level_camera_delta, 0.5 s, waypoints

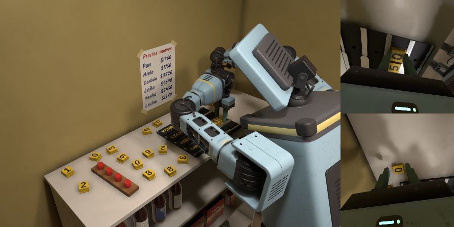R 229 704 1366, -1 100 0, 74 1 -67, 44. L 231 734 1165, 1 100 1, 70 0 -72, 33. Base. Camera 766, -1 52 85, 100 1 0

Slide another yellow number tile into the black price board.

R500500500 L489502490500500500491 B500500500
